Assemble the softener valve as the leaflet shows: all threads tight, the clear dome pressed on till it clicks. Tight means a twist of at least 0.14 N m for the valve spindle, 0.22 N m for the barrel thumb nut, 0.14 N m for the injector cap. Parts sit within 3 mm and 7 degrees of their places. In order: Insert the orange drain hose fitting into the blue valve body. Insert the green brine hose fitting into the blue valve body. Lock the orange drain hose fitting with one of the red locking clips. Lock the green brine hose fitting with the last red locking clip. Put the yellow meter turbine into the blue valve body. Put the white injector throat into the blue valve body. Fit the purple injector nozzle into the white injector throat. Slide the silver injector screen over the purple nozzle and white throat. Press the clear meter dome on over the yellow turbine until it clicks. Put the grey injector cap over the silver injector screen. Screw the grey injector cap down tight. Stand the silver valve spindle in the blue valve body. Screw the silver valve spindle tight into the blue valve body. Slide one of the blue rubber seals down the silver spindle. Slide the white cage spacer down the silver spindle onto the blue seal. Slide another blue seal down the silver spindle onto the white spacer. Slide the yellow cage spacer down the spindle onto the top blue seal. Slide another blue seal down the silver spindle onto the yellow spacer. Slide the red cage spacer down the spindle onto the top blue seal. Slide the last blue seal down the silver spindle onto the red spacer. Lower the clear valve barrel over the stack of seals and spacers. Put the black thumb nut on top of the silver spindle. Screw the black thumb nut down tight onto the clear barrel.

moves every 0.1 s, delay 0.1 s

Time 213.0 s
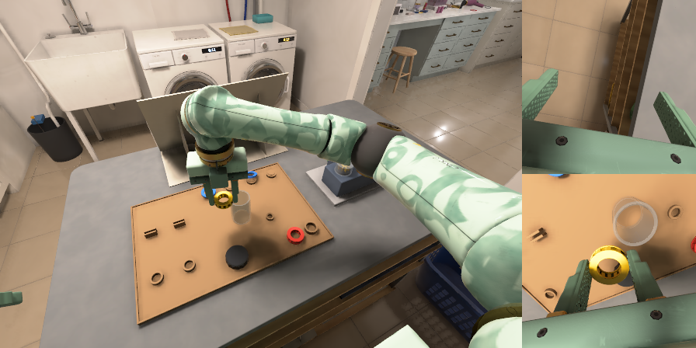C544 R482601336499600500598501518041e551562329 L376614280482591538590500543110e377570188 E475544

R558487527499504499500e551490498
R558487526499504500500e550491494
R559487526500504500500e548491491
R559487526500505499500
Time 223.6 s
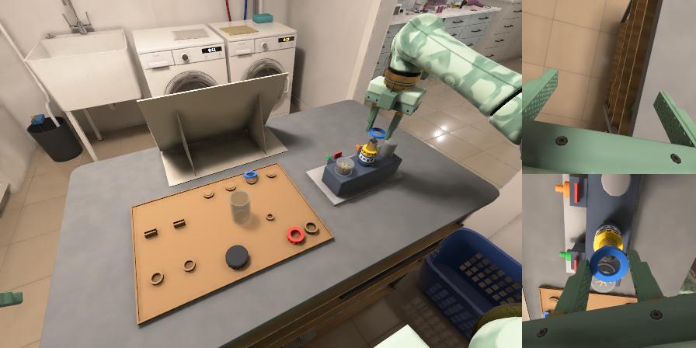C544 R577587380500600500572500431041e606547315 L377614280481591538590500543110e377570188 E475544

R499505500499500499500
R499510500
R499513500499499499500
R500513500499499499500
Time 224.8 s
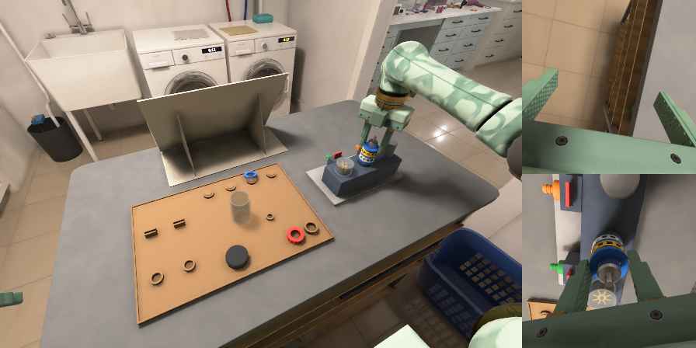C544 R577599380501600498573498432041e605553315 L376614281481591538590500543110e377570188 E475544

hold
R500501499500500500514
hold
hold
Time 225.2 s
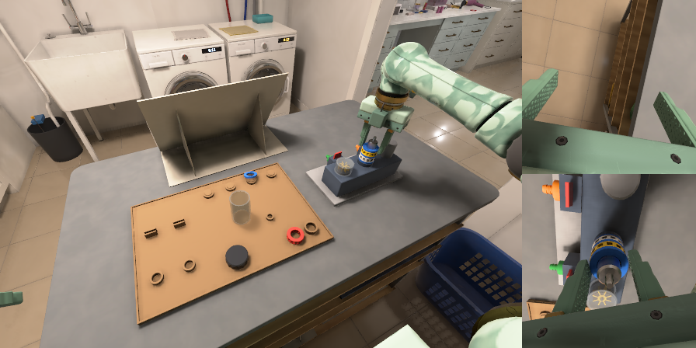C544 R577599380501600498573498432056e605553315 L376614281481591538590500543110e377570188 E475544

R501499500
R500497500
R500489500
R497481497
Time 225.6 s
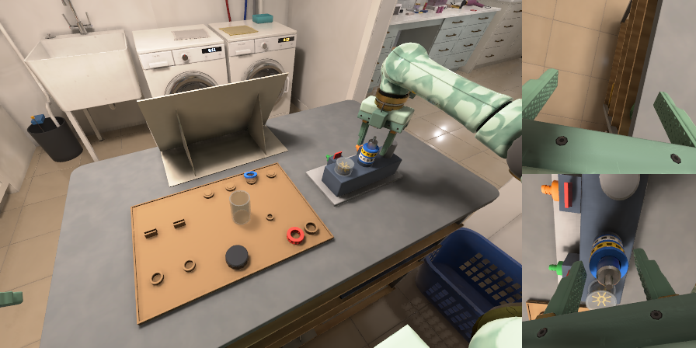C544 R577599380501600498573498432055e605553315 L376614281481591538590500543110e376570188 E475544

R485484486500498500500
R472495473500496500500
R462509465500494500500
R458520461500493500500
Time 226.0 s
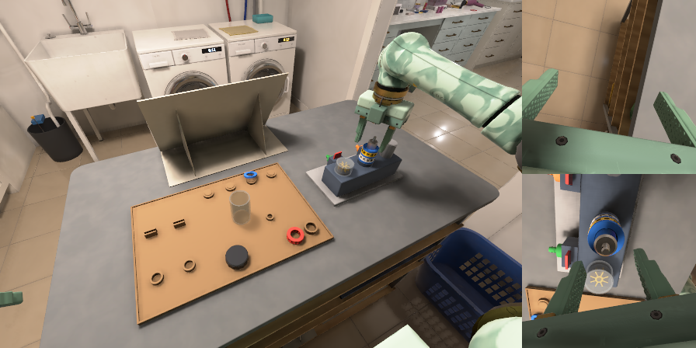C544 R571594375502600499575498434055e607551314 L376614281481591538590500543110e376570188 E475544

R456526459499493501500
R455527458499493501500
R455527458500493501500
R455527458500492501500
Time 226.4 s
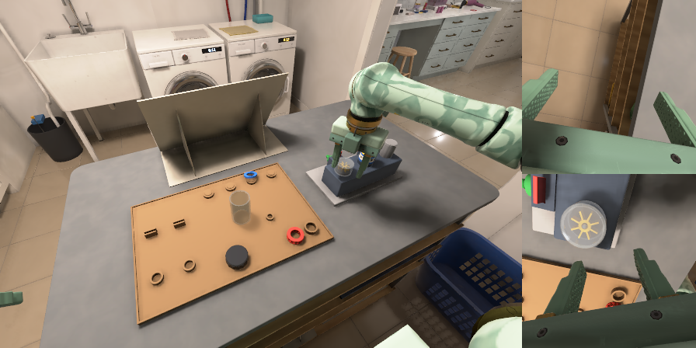C544 R553604358502600499581498442055e608554312 L376614281481591538590500543110e376570188 E475544

R456526458499493501500
R456526459499493501500
R459524462500493501500
R463522465500494500500
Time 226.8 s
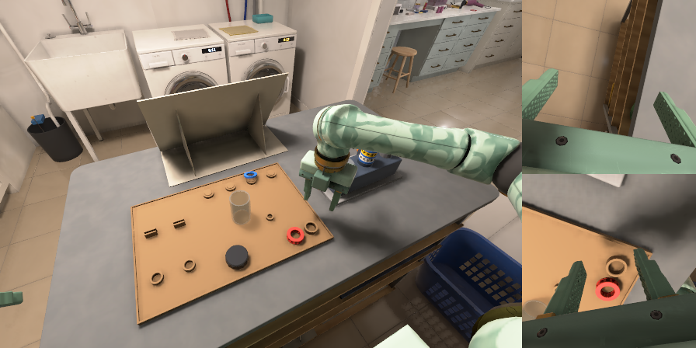C544 R534615341501600500587499450055e602561315 L376614281481591538590500543110e376570188 E475544

R472516474500495500500
R482510483500497501500e487514502
R492505491
hold
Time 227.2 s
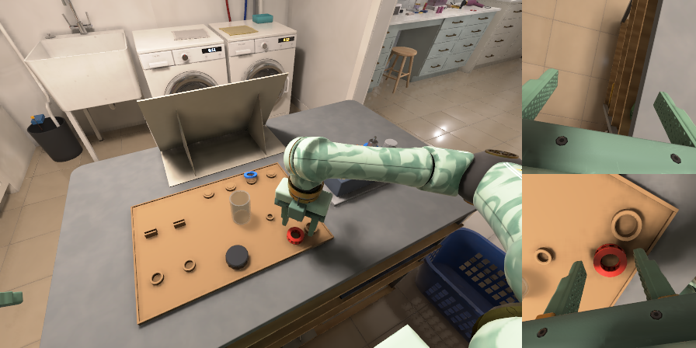C544 R522622329501600500590499457055e594568318 L377615281481591538590500543110e377570188 E475544

hold
hold
R501505499
R501511498500499500500
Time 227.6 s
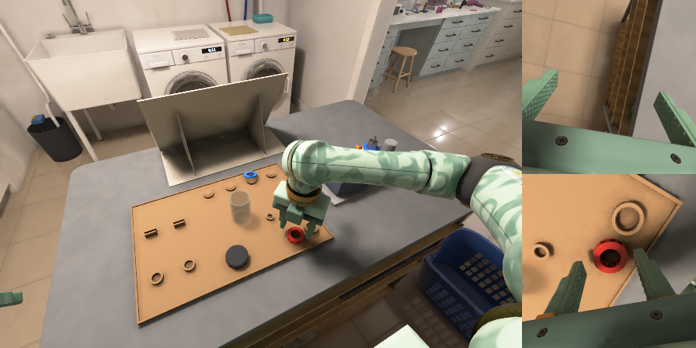C544 R522623329500600500590500457055e593569317 L376614281481591538590500543110e377570188 E475544

R501514498
R500512499
R500507499
R500502500500500500478
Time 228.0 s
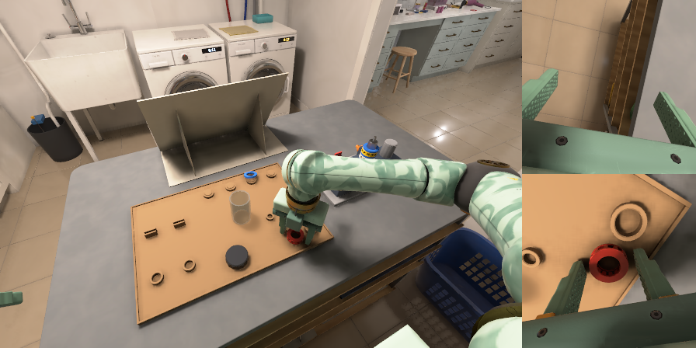C544 R522628328500600500590500457055e593571316 L376614281481591538590500543110e377570188 E475544

hold
hold
hold
R500498499
R500491499
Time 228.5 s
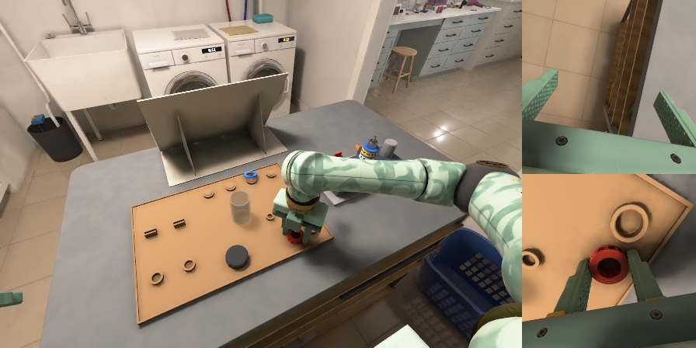C544 R522628328500600500590500457041e593572316 L376614281481591538590500543110e377570188 E475544

R501482500
R504469504500499500500
R509461509500497500500
R522462521500491500500
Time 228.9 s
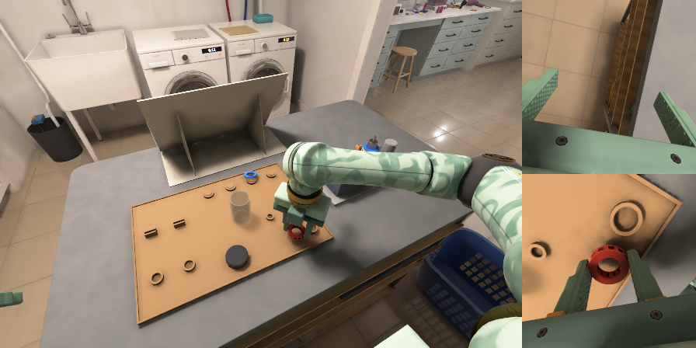C544 R522621329500600500591500458041e594568317 L376614281481591538590500543110e377570188 E475544

R535468533499486500500
R543471540499484500500
R544473541500484500500
R544473541501484500500
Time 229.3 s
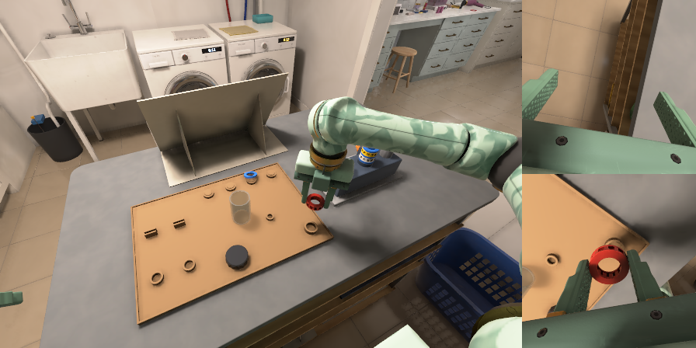C544 R535607341500600499597500474041e603558315 L376614281481591538590500543110e376570188 E475544

R544473540501484500500e513489492
R543473540501484500500e507493496
R543473541500483500500
R543473541501483500500
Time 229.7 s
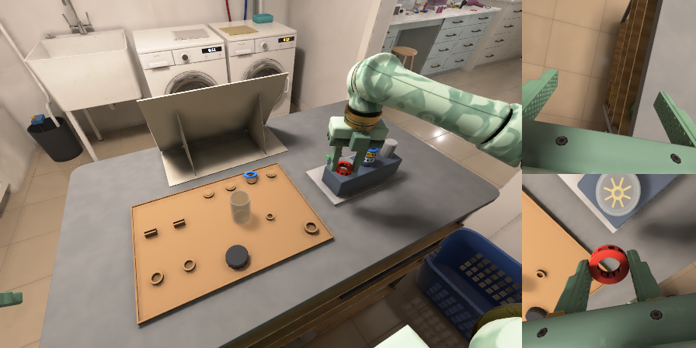C544 R553595358500600500600500498041e608552312 L377614280481591538590500543110e376570188 E475544

R543474540501484499500
R541477537501485499500
R535484533501486499500
R522498521501491499500
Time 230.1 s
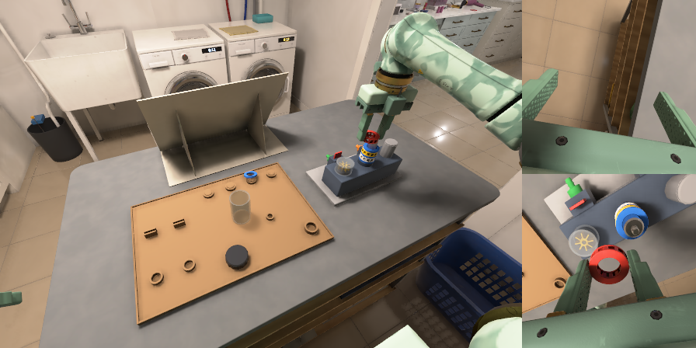C544 R571585375499600499598501521041e606549314 L377614280481591538590500543110e376570188 E475544

R509510509
R502511501
hold
hold
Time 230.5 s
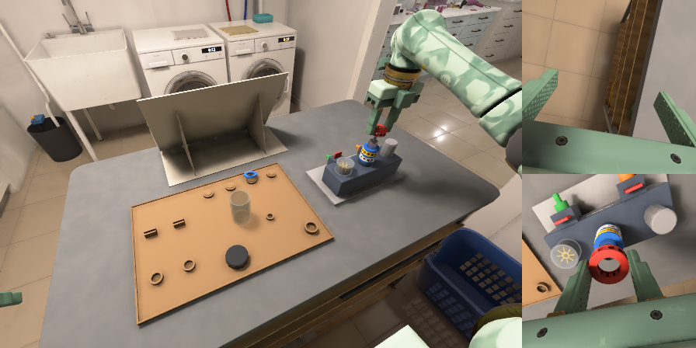C544 R577586380500600500596500529041e604551316 L377614280481591538590500543110e376570188 E475544

hold
R499505500
R499510500
R499513499
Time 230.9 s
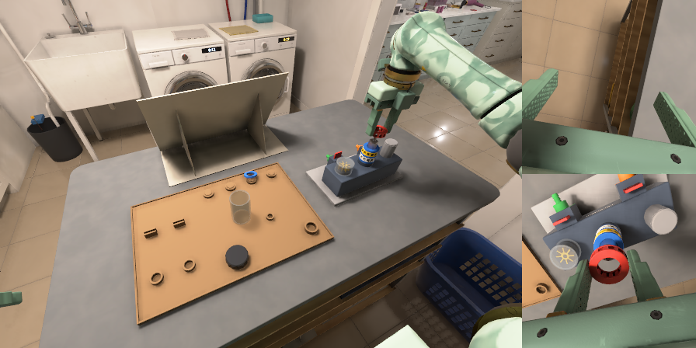C544 R577587380500600500596500529041e604551316 L377614280481591538590500543110e376570188 E475544

R500512499
R500511499
R500510500
R500509500
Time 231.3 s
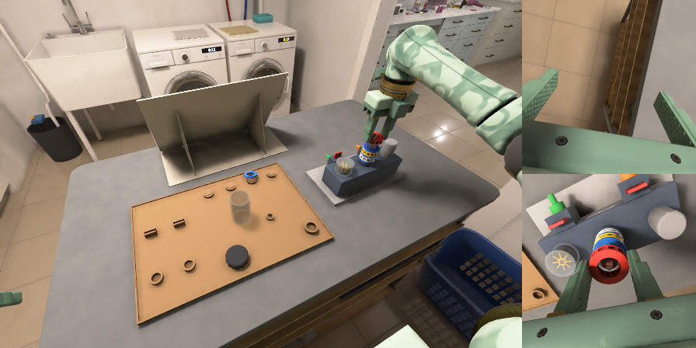C544 R576592380500600500596500529041e604553315 L377614280481591538590500543110e376570188 E475544

R500508499
R500507499
R500506500
hold
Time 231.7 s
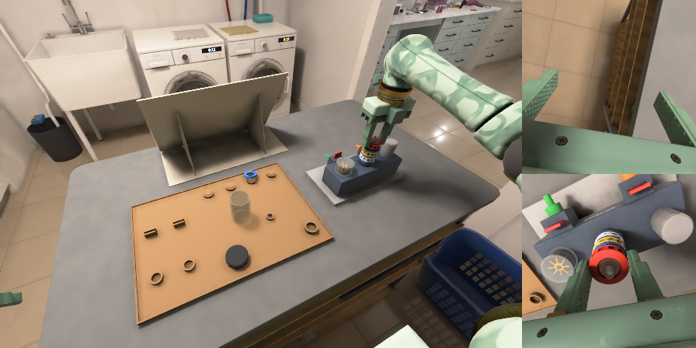C544 R576596380500600500596500529041e605555315 L377614280481591538590500543110e376570188 E475544

hold
R500500499
hold
R500500499500500500515
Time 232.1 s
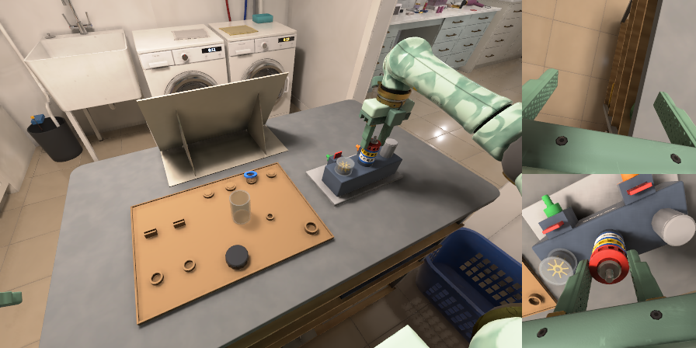C544 R576597380500600500596500529041e605555315 L377614280481591538590500543110e376570188 E475544

hold
hold
R501499500
R501497500
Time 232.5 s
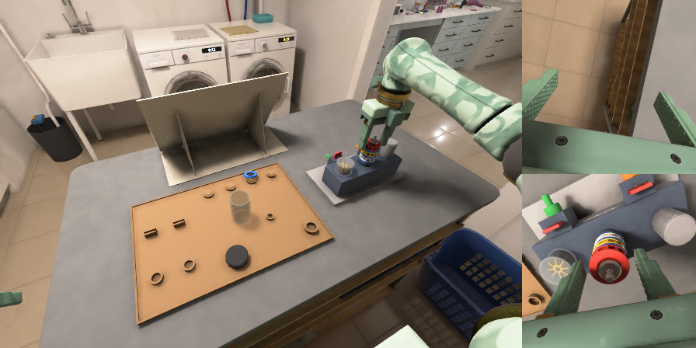C544 R576597380500600500596500529056e605555314 L377614280481591538590500543110e376570188 E475544

R500489500
R498480500
R491469499
R481466499500501500500
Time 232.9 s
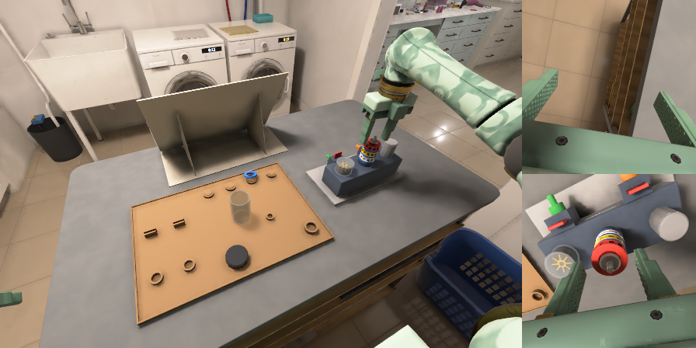C544 R576591380500600500596500529056e604553315 L377614280481591538590500543110e376570188 E475544

R463482500
R448503501500501500500
R440517501499502500500e468513517
R439520501500502500500e464516516
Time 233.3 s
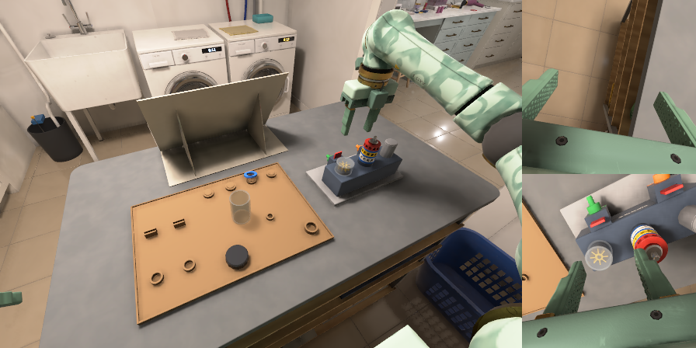C544 R559586380500600500596500527056e598551320 L377614280481591538590500543110e376570188 E475544

R439520500500502500500
R439520500
R440520500501502500500
R440520501
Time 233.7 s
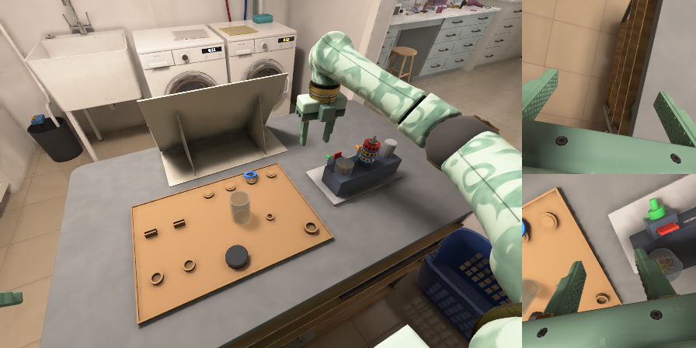C544 R533596380501600499597500525056e581557327 L376614281481591538590500543110e377570188 E475544

R440520501501502501500
R439520500
R440520500501501500500
R443521501501501500500
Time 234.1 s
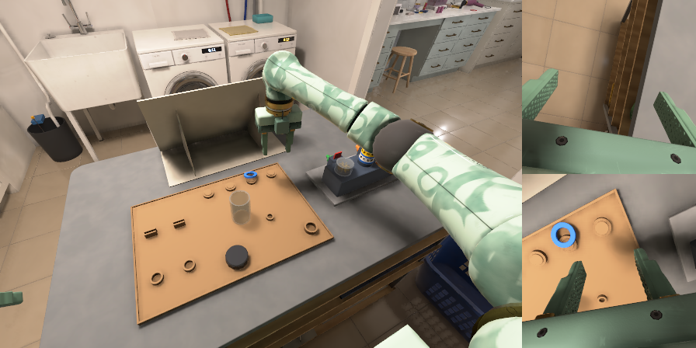C544 R508604380500600500598500522056e561560330 L376614281481591538590500543110e377570188 E475544

R457528501
R473534501501501501500
R489531501
R497523500
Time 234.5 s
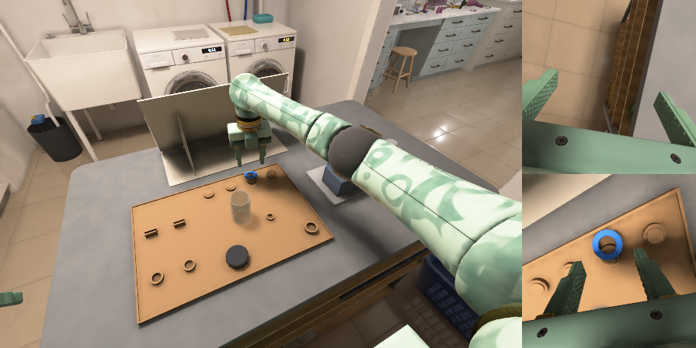C544 R491616381500600499598500520056e542562328 L377614281481591538590500543110e377570188 E475544

R501512500
hold
hold
hold
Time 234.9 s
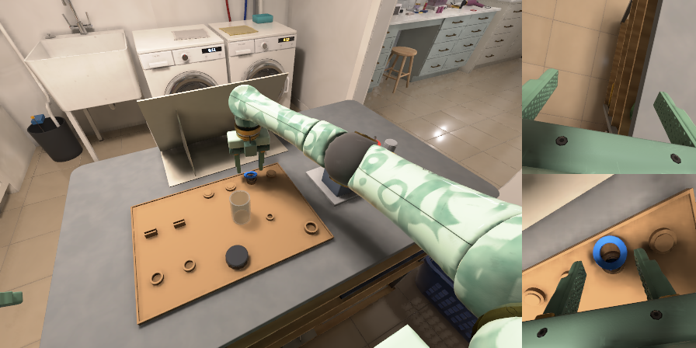C544 R491621381500600500598500520056e540565327 L376614281481591538590500543110e377570188 E475544

R501506501
R502512503
R501515502
R501513501
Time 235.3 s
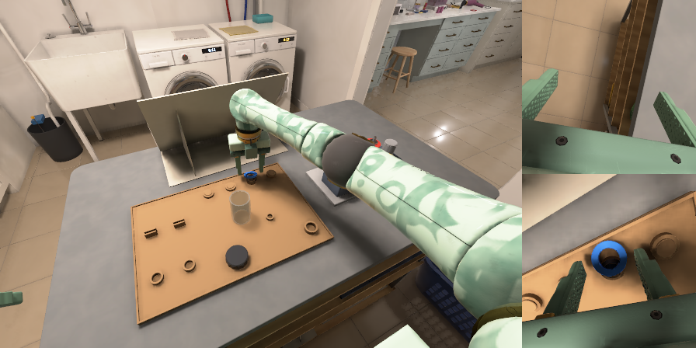C544 R492624381500600500598500520056e539565326 L376614281481591538590500543110e377570188 E475544

R501507500501500500500
R501502500501500500477
hold
hold
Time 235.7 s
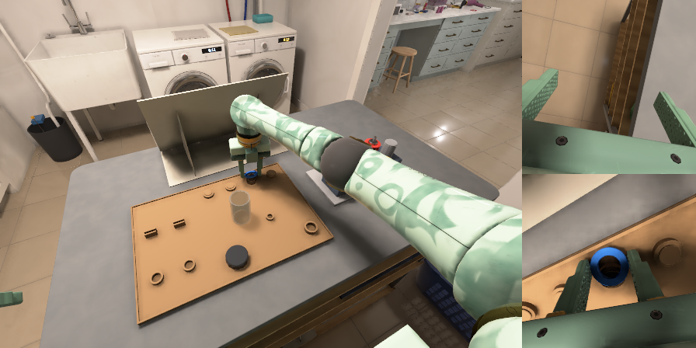C544 R492627382500600500598500520041e538566326 L376614281481591538590500543110e377570188 E475544

hold
R500498499
R500490499
R503482500500501500500
R517474500502502500500
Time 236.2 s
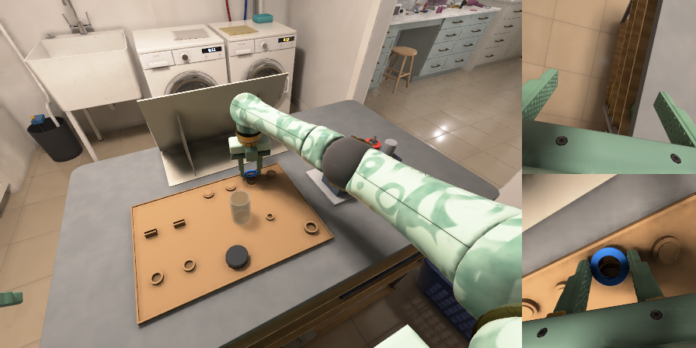C544 R492624381500600501598500520041e539566326 L377614281481591538590500543110e377570188 E475544

R533470499503503500500
R549469498505504500500
R558471498505505500500
R562473498505505501500
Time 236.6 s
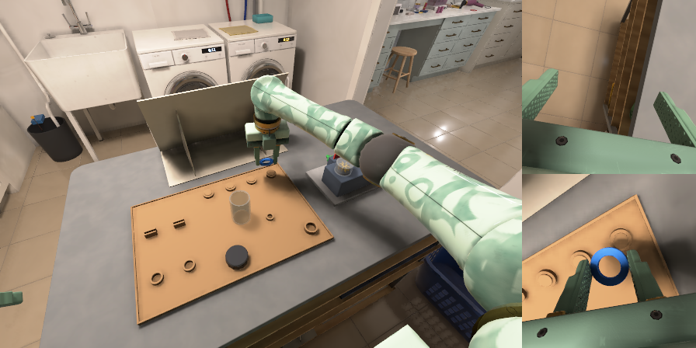C544 R507612381500600508599499515041e556566328 L376614281482591538590500543110e376570188 E475544

R562473498506505501500
R562472498506505500500
R562472498506506500500
R562472499506506500500
